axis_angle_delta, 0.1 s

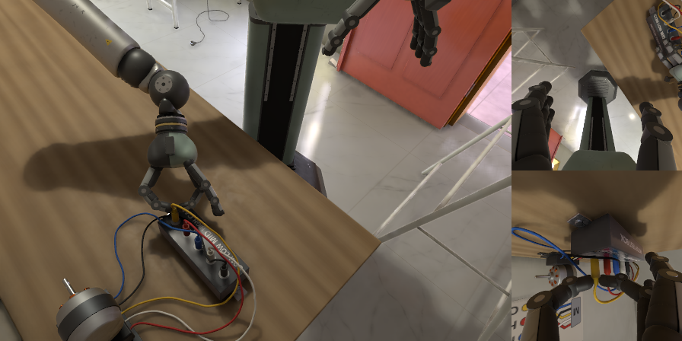R 534 -287 73, 85 5 -53, -8 100 -2, 6, tips 0 -14 129, 23 78 145, 0 10 131, -23 81 144. L 408 43 346, 0 0 -100, 0 -100 0, 126, tips 0 76 145, 23 -74 147, 0 -74 147, -23 -74 147. Base. Camera 878 -200 634, -61 10 -78, 7 100 7

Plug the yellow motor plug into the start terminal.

right position: -0.1 0.0 -0.5; rotation: -0.13 0.94 0.31 0.2; gripper: 0.0; thumb: 0.0 1.7 -1.2; index: 0.0 0.0 0.0; middle: 0.0 -2.5 -1.9; ring: 0.0 0.1 -0.1
left position: 0.0 0.0 0.0; rotation: -0.32 0.95 0.01 0.1
base: 0.0 0.0 0.0
